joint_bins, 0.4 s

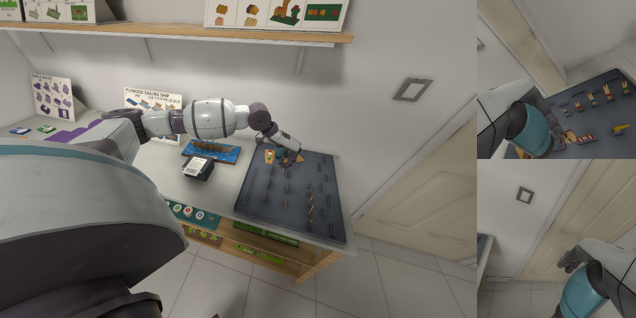R joints 109 56 -51 119 -108 102 -127, 648 -246 496, 0 0 -100, 100 0 0, 119, tips 21 -14 152, 30 130 154, 6 130 155. L joints 65 69 -48 115 80 -51 -8, 650 278 144, 5 -8 -100, -69 72 -9, 0, tips 21 -47 153, 25 -66 155, 9 -55 81. Torso joints 474. Base. Head 48 44. Camera 175 61 639, 49 53 -69, 74 -68 0

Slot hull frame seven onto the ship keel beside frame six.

128 128 128 128 128 128 128 255 128 128 128 128 128 128 128 128 128 111 157 139 113 174 141 79 0 128 128 128 128 128 128 128 128 128 128 128 128 128 128 128
